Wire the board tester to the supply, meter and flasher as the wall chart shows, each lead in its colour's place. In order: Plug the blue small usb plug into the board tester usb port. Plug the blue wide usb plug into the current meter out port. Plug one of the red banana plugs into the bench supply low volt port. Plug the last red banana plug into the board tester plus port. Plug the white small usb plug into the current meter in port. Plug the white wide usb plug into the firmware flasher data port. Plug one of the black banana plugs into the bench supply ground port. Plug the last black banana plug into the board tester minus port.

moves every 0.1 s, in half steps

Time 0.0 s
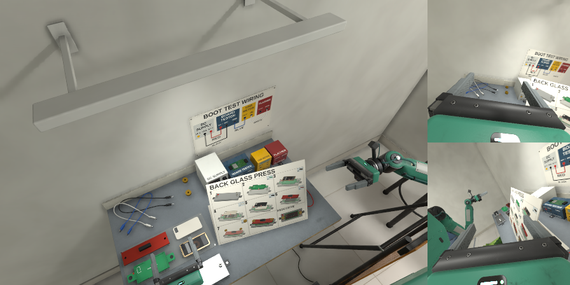C550 R605707372403506475479535591110e741713346 L459700312462507592592498538110e514768213

R496500501 L496502501
R498494501 L498496501
R498480501e501480497 L498482501e499482503
R498464501e501462497 L498466501e500464500
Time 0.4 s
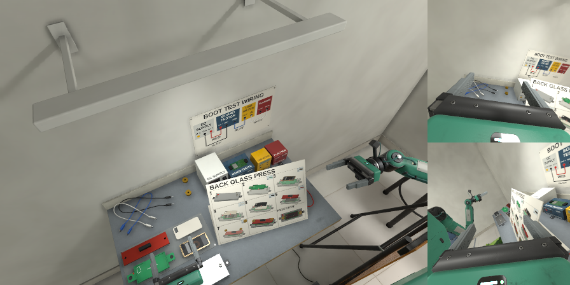C550 R606704372403506475479535591110e742712346 L460697312462507592592499539110e513766213

R496454499e502454499 L498454501e498454501
R496454499e502456499 L496456499e497456503
R496462501e501458497 L496462501e503458501
R498476501e503470495 L498478501e508470497
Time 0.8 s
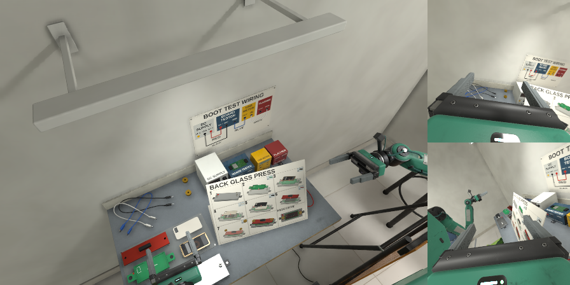C550 R605695372403506475479535591110e741702346 L459688312462507592592499538110e513757213

L498494501
hold
hold
R496500501
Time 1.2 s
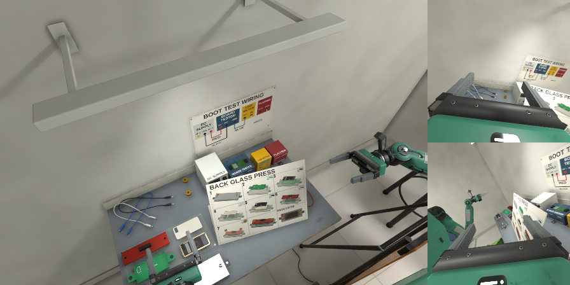C550 R605695371403506475479535591110e742701346 L460688312462507592592499538110e514755213

hold
B503501500
B510505502
B520511504
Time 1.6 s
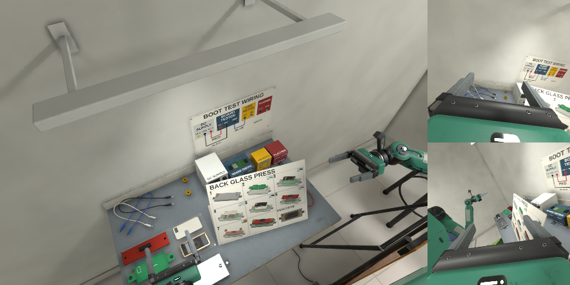C550 R604694373403506475478534591110e740701348 L458687312461507592592499539110e513755214

B531517506
B541522508
B549526510
B554530512
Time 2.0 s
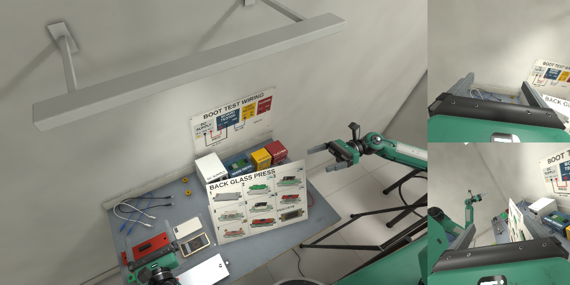C550 R582694385404507472476534591110e723702363 L438689321459507591591498541110e499755225

B558533514
B558532512
B556529511
B553528511
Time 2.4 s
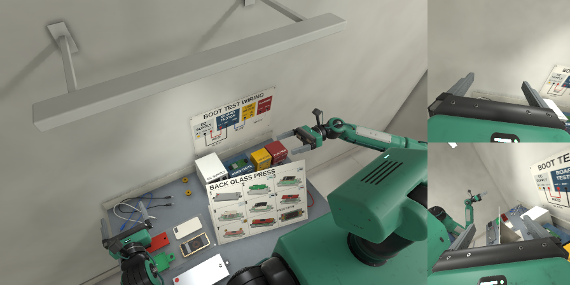C550 R559696405405506469473535590110e699701384 L417688336456507589590499544110e479755238

B546526510
B540523509
B532518507
B522512504
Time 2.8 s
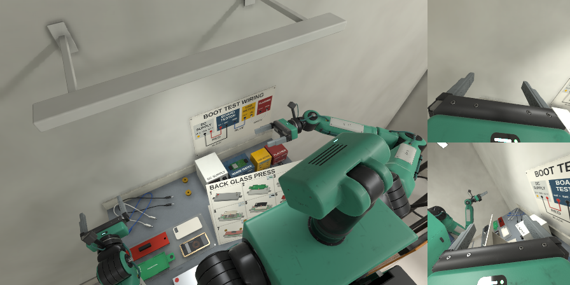C550 R540695414406507467471535589110e680701399 L399689342454508588589498546110e465755247

B510505502
hold
hold
hold
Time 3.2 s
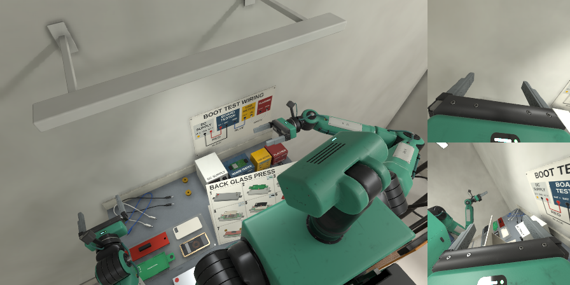C550 R540695414406506466471535589110e678701401 L400688342454507588588499547110e463755248

hold
hold
hold
hold
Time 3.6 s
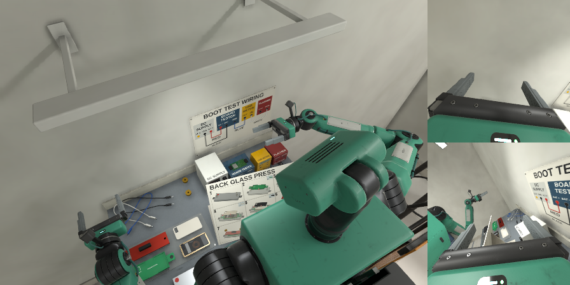C550 R539695415406506466471535589110e678701401 L399688343454507588588498547110e463755248

hold
hold
hold
R493504485499496492495 L483500506497504499500
R487508468501492483478 L463502515492508496485
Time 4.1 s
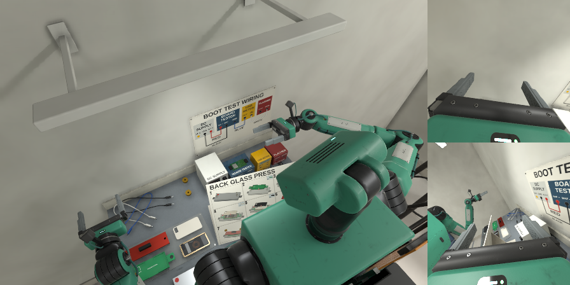C550 R539696414406508466470536589105e677700402 L398688343455508589589499546110e461755248

R481512458499488471500 L444512523487512494500
R478514455500482462483 L437528526485516492475
R482516453502478451500 L450556521478522493500
R487520456504476444482 L472584512473526490483
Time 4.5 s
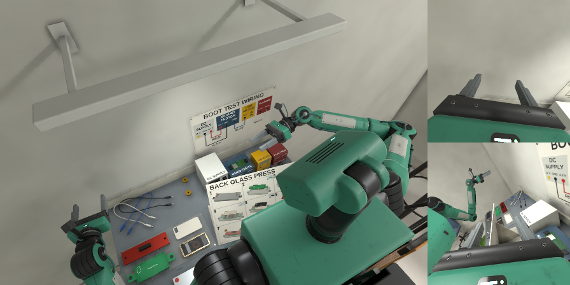C550 R534699405417532455470544585071e670693411 L386695349466521592594499535079e448747246

R492520456508476442500 L492594503469530489500
R492518456510474444497 L504592499466534493483
R488518458512476447500 L509590497462536494500
R485520456511478452500 L509588495461536496483
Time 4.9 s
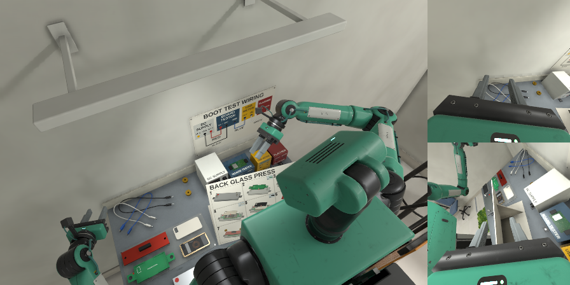C550 R532703397445564446475550583050e653686423 L386715349490545589599499512045e442739239

R485520456511484465500 L509586495460534499500
R486520460507490478500 L510584492460534501490
R490520470503496490500 L512584492461536503500e454456503
R494516481 L509588490464534506500
